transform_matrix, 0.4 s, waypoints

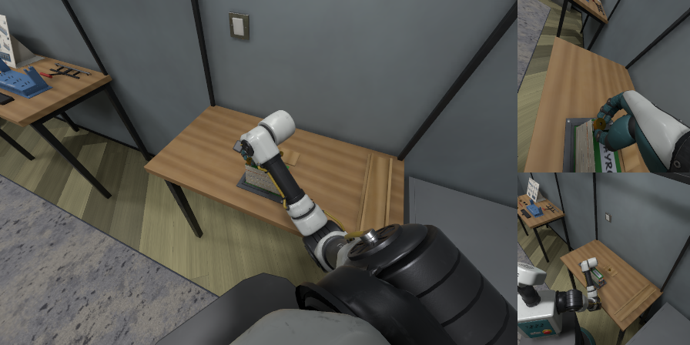R 492 -315 138, 0 1 -100, 100 -1 0, 18, tips 15 30 124, 24 64 125, 6 63 125, -10 40 57, -21 40 52. Base. Head -34 49. Camera 75 -59 660, 52 -36 -77, -56 -83 1
matrix: 0.007 1.000 -0.003 0.492 1.000 -0.007 0.008 -0.315 0.008 -0.003 -1.000 0.138; gripper: 0.018; thumb: 0.015 0.030 0.124; index: 0.024 0.064 0.125; middle: 0.006 0.063 0.125; ring: -0.010 0.040 0.057; little: -0.021 0.040 0.052
base: 0.000 0.000 0.000
head: -0.598 0.849

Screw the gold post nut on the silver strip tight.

matrix: 0.756 0.654 -0.010 0.492 0.654 -0.757 -0.001 -0.314 -0.009 -0.006 -1.000 0.138; gripper: 0.003; thumb: 0.016 0.039 0.121; index: 0.023 0.059 0.124; middle: 0.006 0.058 0.123; ring: -0.010 0.041 0.056; little: -0.021 0.041 0.051
head: -0.597 0.849
